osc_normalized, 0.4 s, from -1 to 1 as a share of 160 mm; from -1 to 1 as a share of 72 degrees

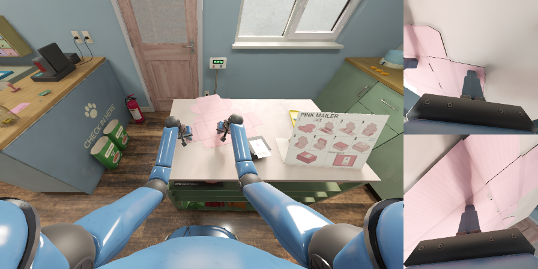R 700 -117 880, 42 27 -87, 7 94 32, 0. L 647 74 879, 29 -32 -90, -2 94 -35, 0. Base. Head 0 50. Camera 102 -3 1559, 65 0 -76, 0 -100 0

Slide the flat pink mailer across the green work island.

[-0.208, 0.445, 0.000, -0.001, 0.026, 0.074, 1.00, -0.196, 0.454, -0.008, -0.011, 0.093, 0.024, 1.00, 0.000, 0.000, 0.000, 0.000, 0.000]
